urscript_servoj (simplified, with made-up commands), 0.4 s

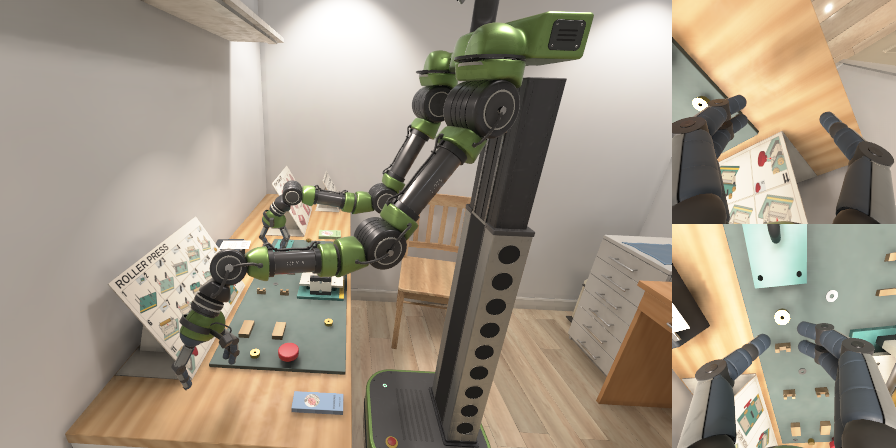R joints -10 18 83 -8 -61 -168, 642 -134 949, 0 0 -100, -100 2 0, 30, tips 0 -24 145, 12 23 146, -12 23 146. L joints 21 30 64 -23 -60 -143, 656 477 948, 0 0 -100, 61 79 0, 81, tips 0 49 146, 12 -49 147, -12 -49 147. Torso joints 750. Base. Camera 378 1008 1510, 2 -93 -37, -100 -4 3
right: servoj([-0.1779, 0.3137, 1.4437, -0.1457, -1.0661, -2.9236])
right: rq_move(195)
right: set_thumb([0.000, -0.024, 0.145])
right: set_index([0.012, 0.023, 0.146])
right: set_middle([-0.012, 0.023, 0.146])
left: servoj([0.3597, 0.5278, 1.1135, -0.4009, -1.0542, -2.4890])
left: rq_move(91)
left: set_thumb([0.000, 0.049, 0.146])
left: set_index([0.012, -0.049, 0.147])
left: set_middle([-0.012, -0.049, 0.147])
set_torso([0.750])
set_base([0.000, 0.000, 0.0000])

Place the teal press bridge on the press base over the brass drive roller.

right: servoj([-0.1662, 0.3107, 1.4466, -0.1328, -1.0635, -2.9351])
left: servoj([0.3497, 0.5200, 1.1334, -0.4094, -1.0671, -2.4834])
left: set_thumb([0.000, 0.050, 0.146])
left: set_index([0.012, -0.048, 0.147])
left: set_middle([-0.012, -0.048, 0.147])
set_base([0.000, -0.020, -0.0001])
